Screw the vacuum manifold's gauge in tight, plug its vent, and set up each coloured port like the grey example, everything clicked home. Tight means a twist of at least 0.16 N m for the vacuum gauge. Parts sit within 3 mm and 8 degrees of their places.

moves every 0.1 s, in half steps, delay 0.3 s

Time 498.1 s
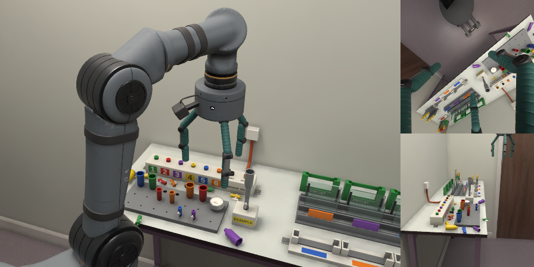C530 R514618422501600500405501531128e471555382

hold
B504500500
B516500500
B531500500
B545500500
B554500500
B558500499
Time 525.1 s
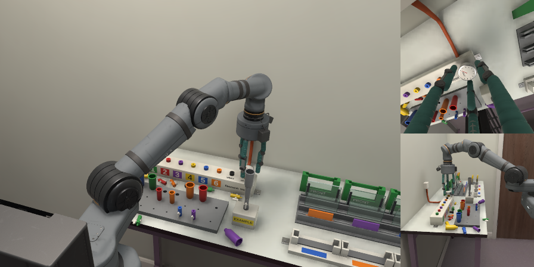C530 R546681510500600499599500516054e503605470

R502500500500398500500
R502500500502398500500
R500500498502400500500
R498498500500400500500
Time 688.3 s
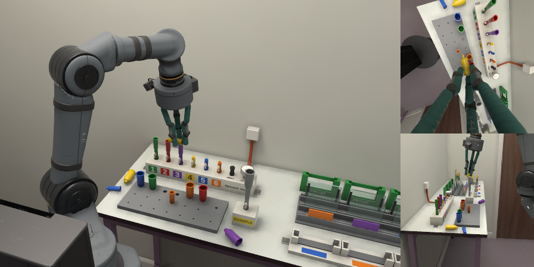C530 R493643482510598514490487599020e440568434

R509622489500516498500
R502622498500512498500
R500622500
R498606500502502498500
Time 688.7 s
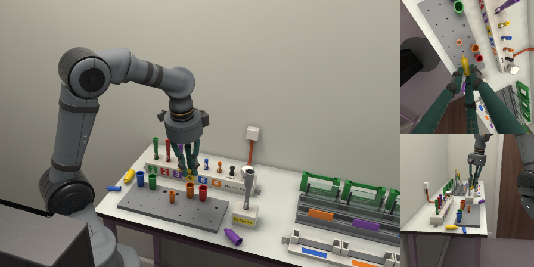C530 R498666477511599512503487599020e445570436

R498588500
R498562500
R500540500
R500524500
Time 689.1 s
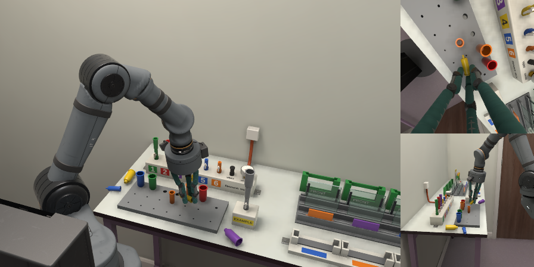C530 R498690477512598513505487599020e454576442

R498514502
R498506502
hold
hold
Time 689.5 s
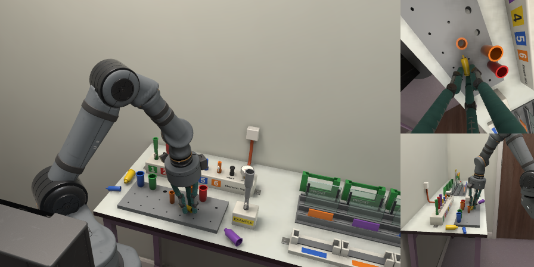C530 R498696476513598513505486599020e457579444

R500500500
hold
hold
hold
R500500502500500500510
R500500502500500500509
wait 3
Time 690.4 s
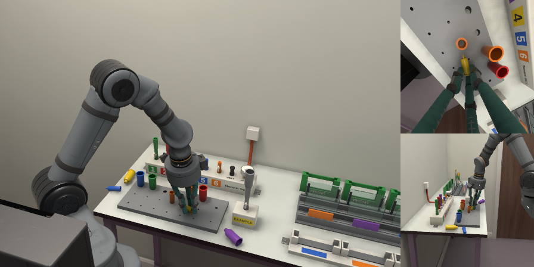C530 R498696477513598513505486599020e457579444

hold
hold
hold
hold
hold
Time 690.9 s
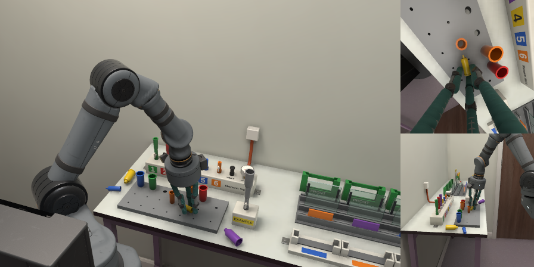C530 R498696477513598513505486599029e457579444

R500496500
R498488500500502502500
R500472500503508508500
R500458500506520518506
R496458500511542537500
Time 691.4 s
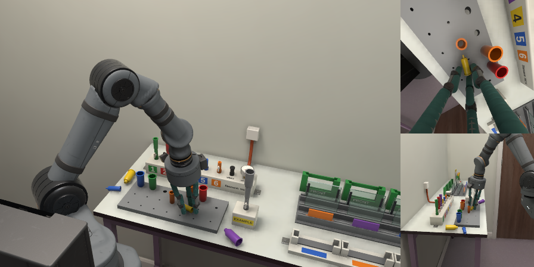C530 R498694477512598513506486599029e456578444

R490466503515562557500
R486476505512572569496
R482482506506572574500
R476488506500568574500
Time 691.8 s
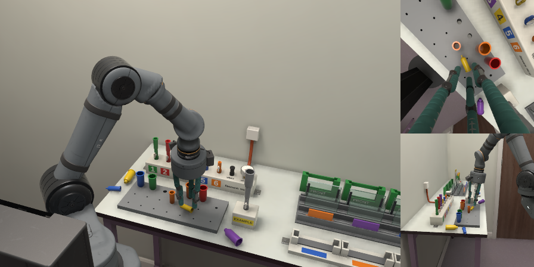C530 R497686477492598519537486592035e462577441

R474494504494560571500
R478498504493544555500
R484500503495526535500
R488500503498512518500
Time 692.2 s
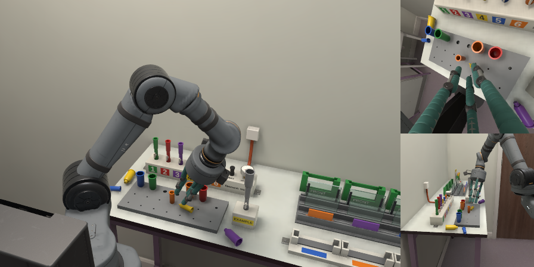C530 R492683477456584532577518561030e483582441

R496500500499504506500
hold
hold
R510504501
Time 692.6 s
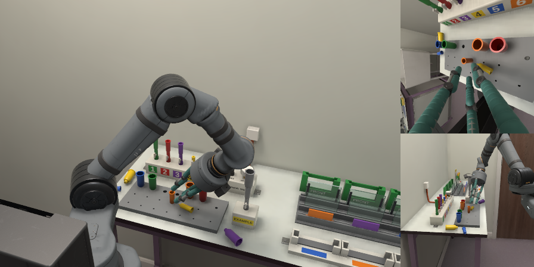C530 R490683478446576536580533551030e489585440

R520512502
R526526504
R526536504500502500500
R516538503
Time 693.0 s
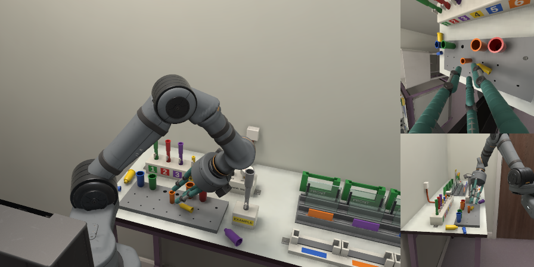C530 R492685478446577535580533551031e491587440

R506538499
R502528500
R500518500
R500508500
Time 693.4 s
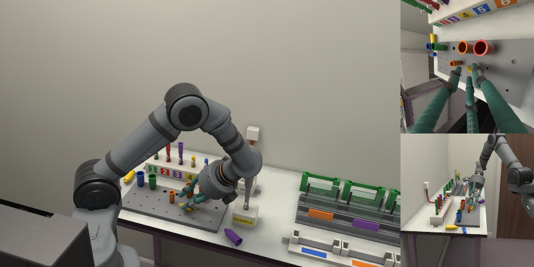C530 R496693478446576536580533550030e497592442

hold
hold
R500502500500500500490
R500502500500500500490
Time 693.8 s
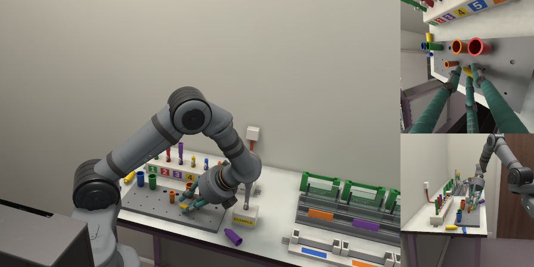C530 R496695479447577536580533550030e498593442

R500502500500500500490
R500502500500500500485
hold
hold
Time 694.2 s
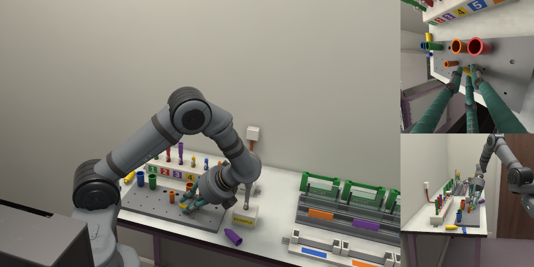C530 R496695478447577536580532550021e498594442

hold
hold
hold
hold
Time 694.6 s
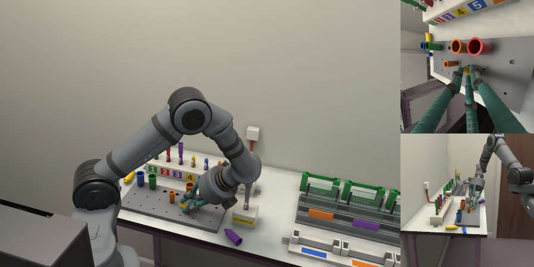C530 R496695478447577536580532550020e498594442

R500494500
R500486502
R500470502502498498500
R500454502509490493500
R500434504527470482500
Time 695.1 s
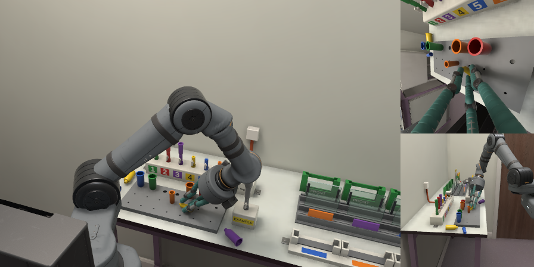C530 R496694479447577536580532550020e497593442

R501424510545450468500
R502426520555438459500
R503436530557434457500
R506450542556434455500
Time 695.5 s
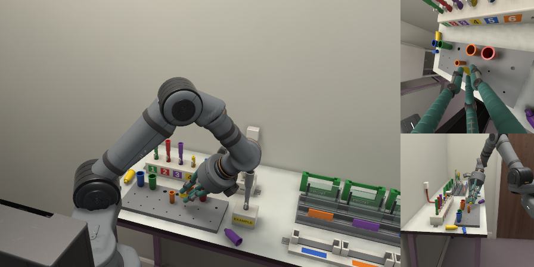C530 R496681480450577540571510570020e490585439

R506462548554436453500
R506472552554436449500e477502508
R507480554552436447500e483506511
R507488556552438445500
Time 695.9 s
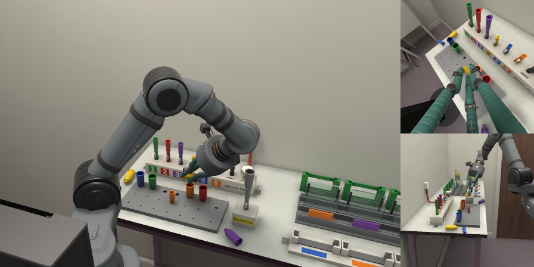C530 R497669488454575548525460588020e484580439

R509494557551438443500
R509498559549438442500
R509500561547440440500
R510502567547442438500
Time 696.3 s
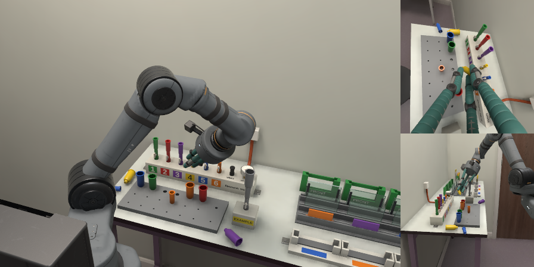C530 R498666500459572555464431563020e481582442

R510502571545444438500
R510504565538452447500
R509506557529464457500
R505508536518480474500
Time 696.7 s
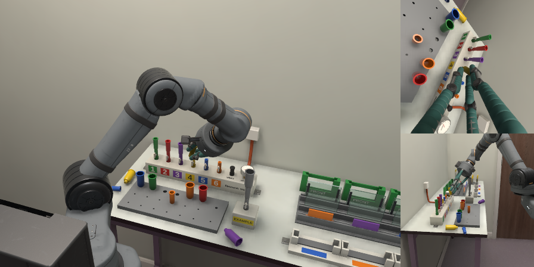C530 R500667514464569563418444513020e481585447

R503510514
R502506500502500498500
hold
hold
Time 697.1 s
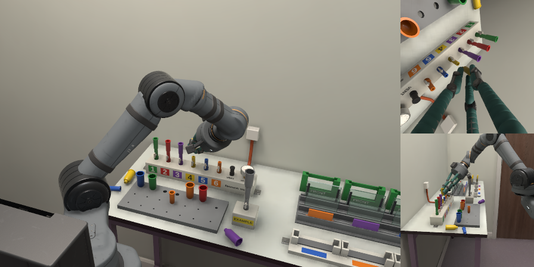C530 R501668523466567566408462491020e482588450

hold
R498508502
R496514502
R496516502
R498516500
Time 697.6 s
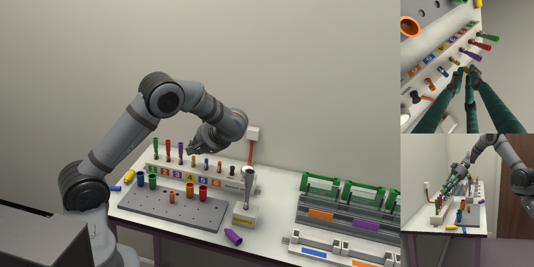C530 R501669522466567566408462491020e482588450

R500516500
R502514500
R502510500
hold
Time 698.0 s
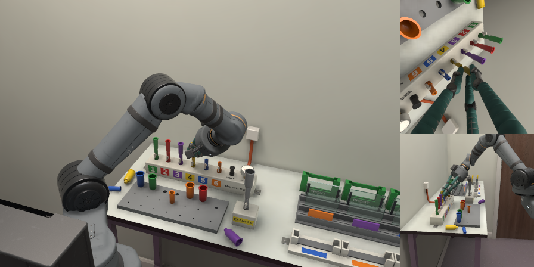C530 R501672523466567566408462491020e483590451

hold
hold
hold
R500506500
R500514500
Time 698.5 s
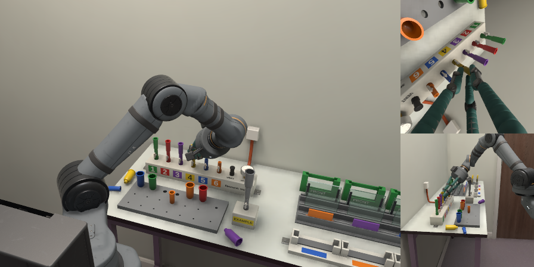C530 R501674523466567566408462491020e483590451

R500518500
R500524502
R500530502
R500536502
hold
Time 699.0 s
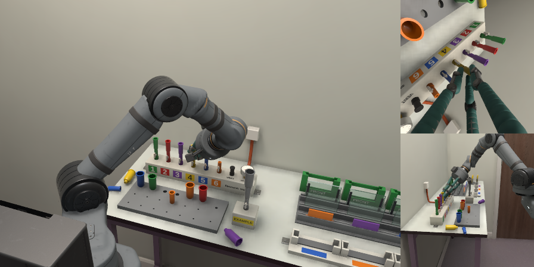C530 R501674522466565568408462490020e484591451

R500532500
R498520502
R498508502
R498502502
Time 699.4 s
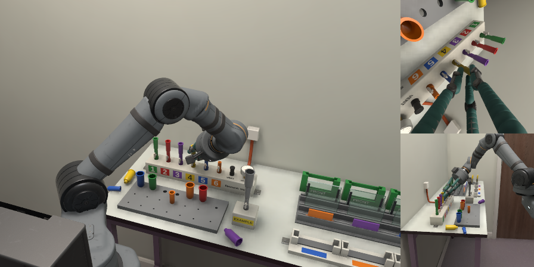C530 R501675522465564569408461490020e485592451

R500500500
hold
hold
hold
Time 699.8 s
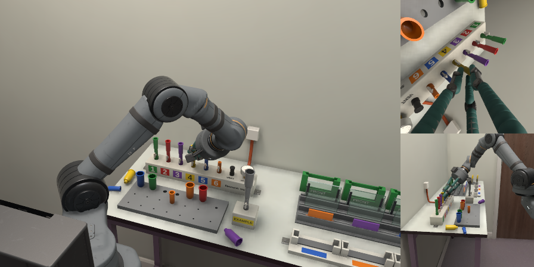C530 R501674523466566567408462491019e483591451

R500502500500500500515
hold
hold
hold
hold
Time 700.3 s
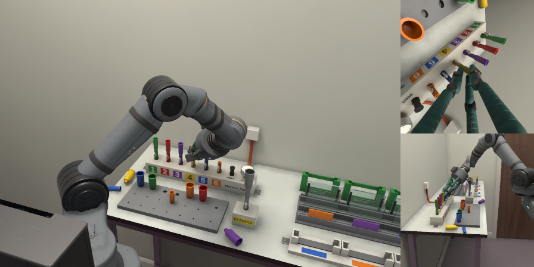C530 R501675522466566567408462491022e483591451

R500500500
hold
hold
R502496496
R505490490500500500496
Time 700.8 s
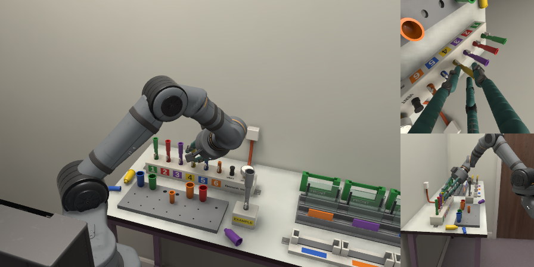C530 R501675523466567566408462491035e483591451

R512478477498500500500
R515466467496502502500
R507462469493506509500
R492468477487510517500
R452478484476520528500
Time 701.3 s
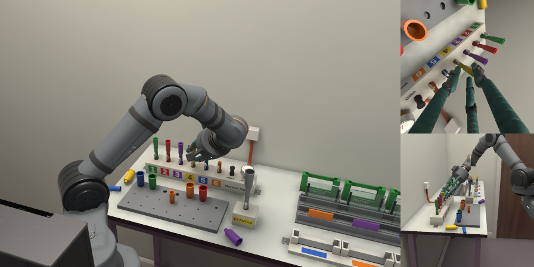C530 R502671519466567566408462491031e483588448

R416488483465530539500
R386494482454540548500
R378496478444548555500
R380498478436554556500
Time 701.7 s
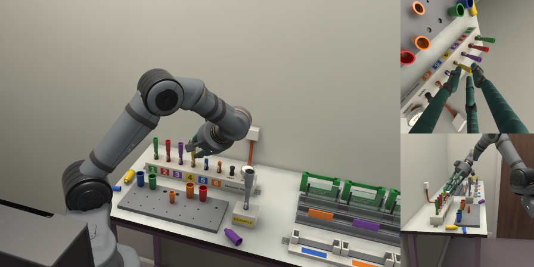C530 R497665514463570561415448509031e476582447

R382500478432556556500
R384502480430558552500
R386502480428560548500
R386510480425560542500
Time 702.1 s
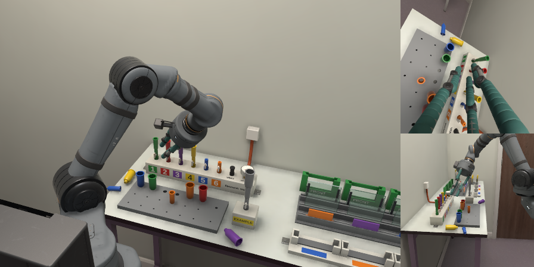C530 R472664509455577545451437560031e462576447

R386520480425560538500
R398538481428556530500e468518529
R414556483436548523500e479528536
R437572489445542519500
